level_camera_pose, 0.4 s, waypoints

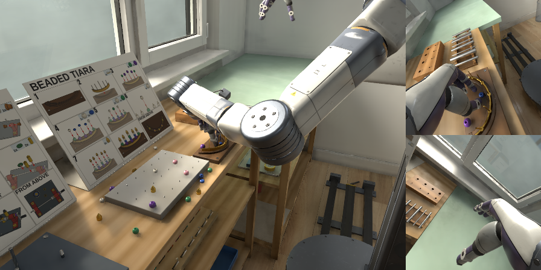R 280 119 1259, 0 100 0, -89 0 45, 96, tips 15 -12 123, 21 106 124, 4 106 125, -13 107 122, -28 104 102. L 41 445 880, 24 97 -4, -29 3 -96, 7, tips 15 -30 124, 15 -62 125, 7 -44 73, -9 -40 65, -21 -39 59. Base. Camera 475, 0 44 90, 100 1 0
R570530565500600500411500545096t500500500i500500500m500500500r500500500l500500500 L510611470524597496471503404007t500500500i500500500m500500500r500500500l500500500 B500500500

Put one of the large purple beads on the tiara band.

L513611469524597496472503404004t500498500i500502500m499500499r499500499l501500499
